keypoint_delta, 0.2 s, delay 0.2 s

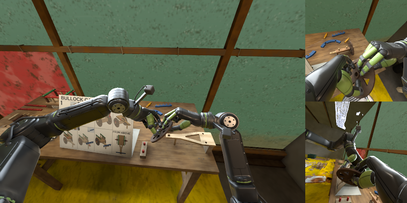R 57 352 304, -75 65 -9, -62 -65 45, 0, tips 15 39 124, 25 54 125, 6 55 125, -10 42 56, -22 42 51. L 34 373 303, 56 72 -41, -22 -36 -91, 22, tips 17 -21 107, 17 -72 108, 6 -43 71, -10 -41 62, -22 -40 56. Base. Camera 582, 0 58 81, 100 0 0

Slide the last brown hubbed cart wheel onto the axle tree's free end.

R500500500497497502503503498t503525489i496487494m499488494r499501499l501499501 L499499501501501504499498496t500500500i500500500m500499502r500501503l501500504 B500500500
